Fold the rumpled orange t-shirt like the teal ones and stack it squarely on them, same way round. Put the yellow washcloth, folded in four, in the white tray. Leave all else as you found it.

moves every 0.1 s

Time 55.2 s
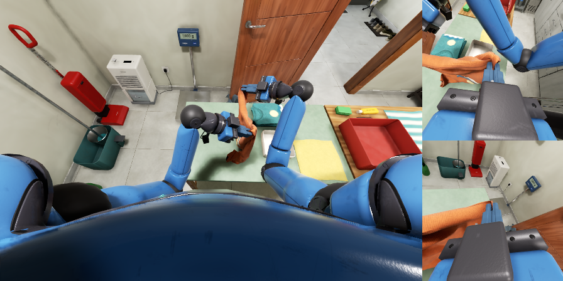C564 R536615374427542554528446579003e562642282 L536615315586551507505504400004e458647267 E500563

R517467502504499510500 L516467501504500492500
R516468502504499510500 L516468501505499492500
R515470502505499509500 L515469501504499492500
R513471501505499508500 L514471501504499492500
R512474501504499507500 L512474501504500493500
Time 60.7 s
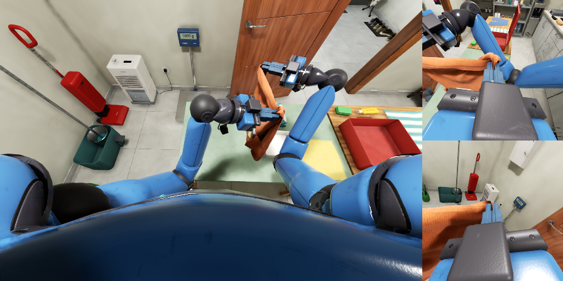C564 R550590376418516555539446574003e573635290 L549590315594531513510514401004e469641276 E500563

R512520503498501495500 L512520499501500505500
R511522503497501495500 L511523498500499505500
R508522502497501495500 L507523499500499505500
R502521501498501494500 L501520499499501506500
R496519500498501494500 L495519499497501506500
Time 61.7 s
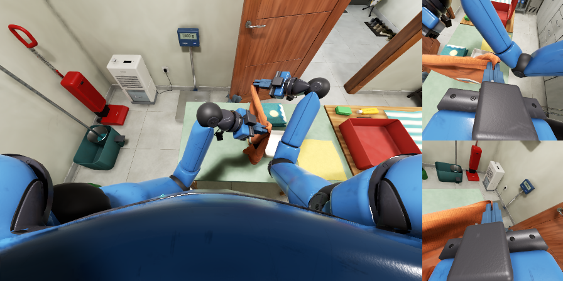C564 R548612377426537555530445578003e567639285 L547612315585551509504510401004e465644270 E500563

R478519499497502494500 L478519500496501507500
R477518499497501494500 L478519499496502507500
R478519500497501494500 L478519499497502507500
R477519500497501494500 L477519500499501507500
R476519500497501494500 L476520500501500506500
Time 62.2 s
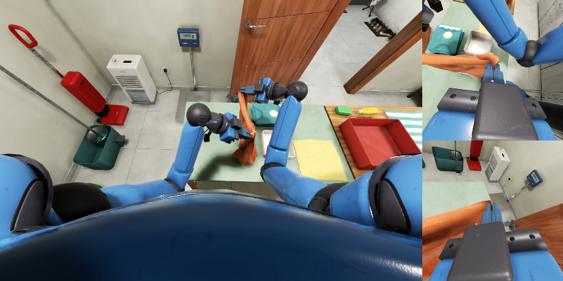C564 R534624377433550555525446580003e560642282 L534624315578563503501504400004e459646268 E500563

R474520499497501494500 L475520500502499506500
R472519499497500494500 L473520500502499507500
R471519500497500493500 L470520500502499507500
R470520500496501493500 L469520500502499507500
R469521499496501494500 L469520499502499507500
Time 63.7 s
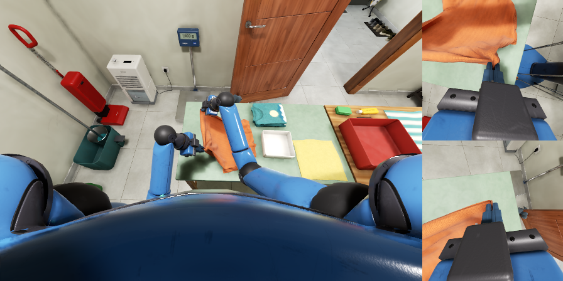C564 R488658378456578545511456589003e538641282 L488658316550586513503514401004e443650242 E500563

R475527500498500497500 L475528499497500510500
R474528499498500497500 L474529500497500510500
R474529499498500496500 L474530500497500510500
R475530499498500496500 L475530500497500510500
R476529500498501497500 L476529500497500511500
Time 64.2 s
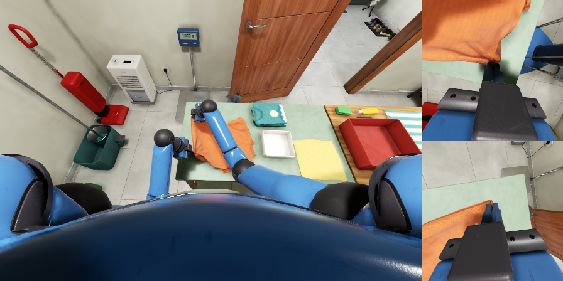C564 R472676378463583541509459591003e531639284 L472676316532595507501507400004e443650238 E500563

R478528500498501497500 L477528500497500510500
R479526500498500497500 L478526500497500509500
R481524499498500497500 L480524500498501509500
R483522499499500497500 L483522500498501508500
R485518499499500498500 L486519500498500506500
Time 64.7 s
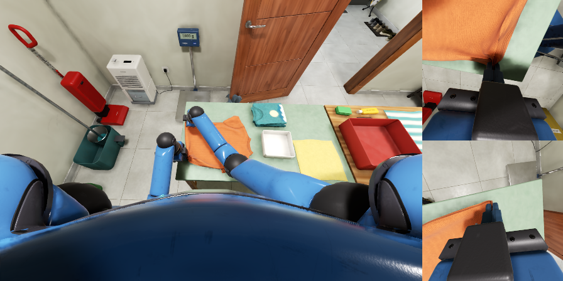C564 R461691378468587538507462592003e523633288 L460691316515599502499502400004e443650237 E500563

R489514500499500498500 L488515500499500505500
R492510500 L492510500499500504500
R495506500499500499500 L495506500
R498503499 L498502500500500501500
hold
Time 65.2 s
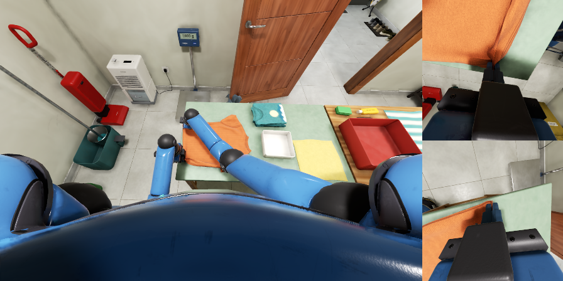C564 R457696378470588537507463593003e519630291 L456696316509600500499500400004e443650237 E500563

hold
hold
R500501502500500500518
R500502503500500500539
R500502503
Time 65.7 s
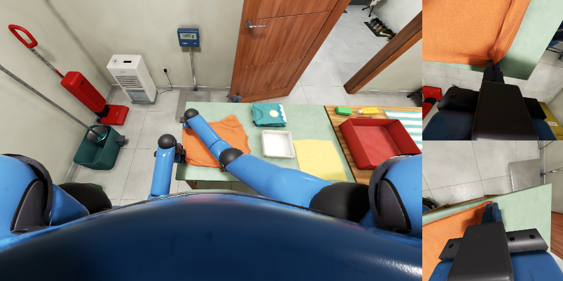C564 R456697379470588537507463593003e519629292 L456696316509600500499500400004e443650237 E500563

R501501503500500500540
R502493502500500500535
R503486499500500500522
R503476500
R504470500
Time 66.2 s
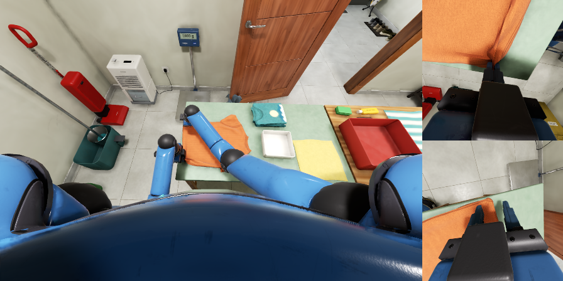C564 R458688379470588537507463593045e520630291 L456696316509600500499500400004e443650237 E500563

R505472500
R507479499
R509487498498500500500
R512494495497499500503
R517497492497499499500
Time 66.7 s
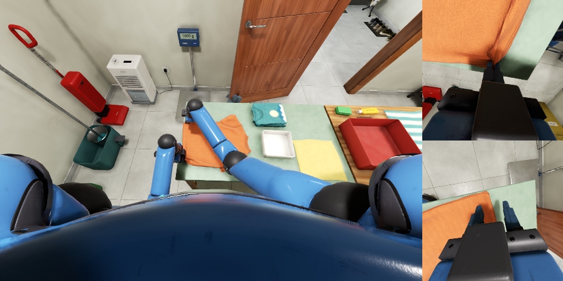C564 R463680377470589535506466594045e523632290 L456696316509600500499500400004e443650237 E500563

R523498488497500499500
R527497483497500499500
R531498480497500499500
R535498478497500500500
R538499475497499500500
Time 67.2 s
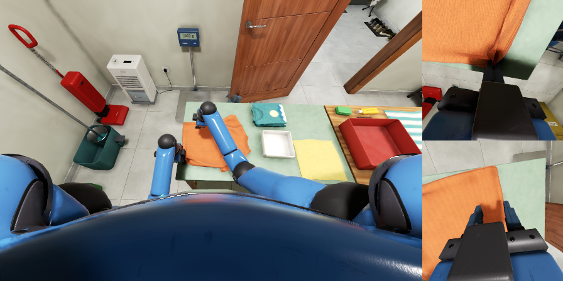C564 R478679368471591530506470595048e532640281 L456696316509600500499500400004e443650237 E500563

R540499473497499499500
R542499471496500499500
R544499469496500499500
R545499468497499499500
R546499468497499499500
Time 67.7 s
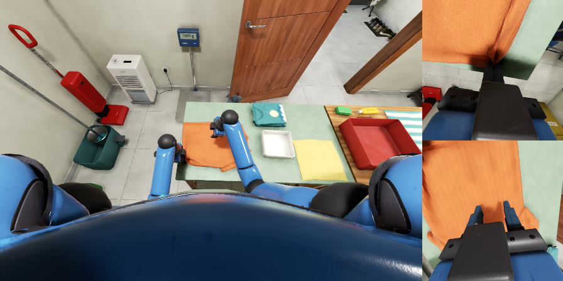C564 R504678350472593524504476597048e544648266 L456696316509600500499500400004e443650237 E500563

R546499468496500499500
R546500468496500499500
R545500468497500499500
R543500469497500499500
R541500471497499499500
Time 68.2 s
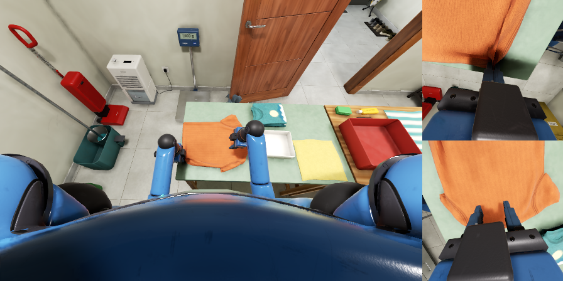C564 R528678332473594519504482598048e551650249 L456696316509600500499500400004e443650237 E500563

R539500473497499499500
R537500474
R532500477498500499500
R529501479
R524501483498500499500
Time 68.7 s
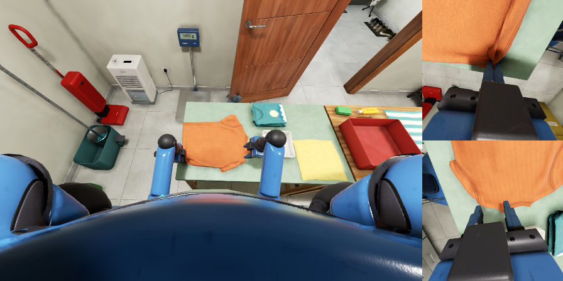C564 R547678319473595515503485599048e551650237 L456696316509600500499500400004e443650237 E500563

R519500487
R513500491499500499500
R508500494
R504500498
hold
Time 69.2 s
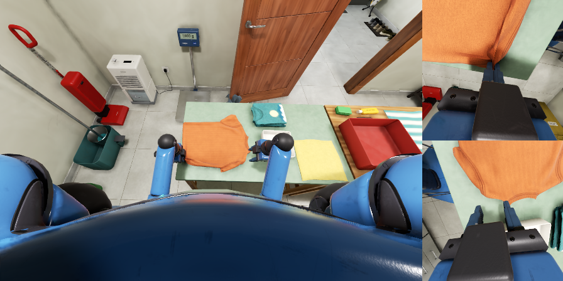C564 R552677316474596514503486599048e550650235 L456696316509600500499500400004e443650237 E500563

hold
hold
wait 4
R497501499500499499500 L500500499500500500511
R494503498500498498500 L500501498500500500526
R491505495500496498500 L500502497
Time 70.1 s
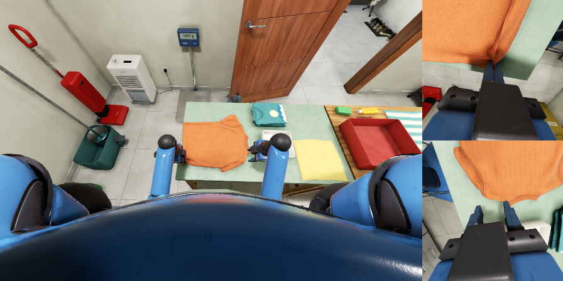C564 R550678315476596513500486599048e550650234 L456696315509600500499500400011e443650237 E500563

R487507493500495497500 L500502496500500500540
R483509491501494496500 L499501495500500500527
R481510490501493495497 L499500495
R480511489500492495500 L499498494501500500500
R479512489500492495500 L499496493503500500500
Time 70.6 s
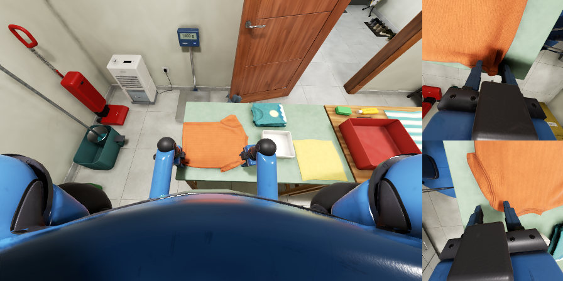C564 R540684310483598511486486598048e552649227 L456696312509600501499502400045e443650234 E500563

R480512489501492496500 L499493491504500499500
R481511490501492496500 L499491490505500499500
R483510491500493496500 L499490490504500499500
R485508493500494497500 L499490491503500499500
R489505495501496498500 L500493493503500500500
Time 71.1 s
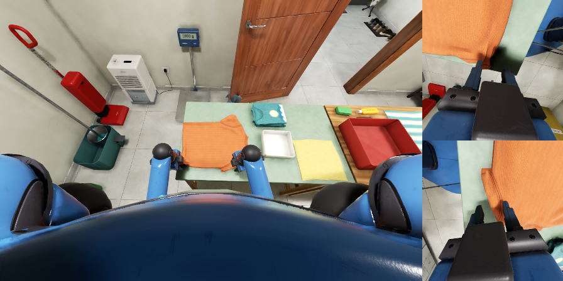C564 R530690305489599510472487595045e557648224 L455691307511599509500509400045e442648225 E500563

R493503497501498499500 L500496495502500500500
R497502499 L500497498
hold
L500500500
hold
R500500500499500500500 L501500500500500500497
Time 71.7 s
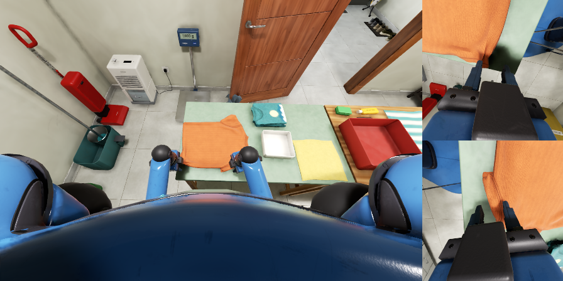C564 R529690305489599511471487595045e558648223 L455690306511599510500510401045e442648222 E500563

R499501500497499499500 L504501501498500501500
R499503502495499497496 L508503502495500502500
R500505503493500496500 L511505503493500504497
R500507503491500496500 L511507504493500504500
R499508502 L508508502495500502500
